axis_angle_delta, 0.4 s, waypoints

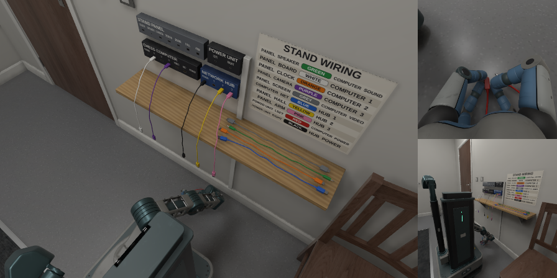R 172 -452 26, 63 37 -68, -5 -86 -51, 18, tips 0 -14 157, 21 0 124, 0 22 157, -22 0 157. Base. Camera -399 66 1693, 35 -50 -80, -82 -58 0

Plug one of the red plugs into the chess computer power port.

position: 0.0 0.0 -0.4; rotation: 0.24 0.95 0.19 0.2; gripper: 2.7; thumb: 0.0 0.0 0.0; index: 0.0 0.0 0.0; middle: 0.0 1.0 0.4; ring: -0.9 0.0 0.4
base: 0.0 0.0 0.0
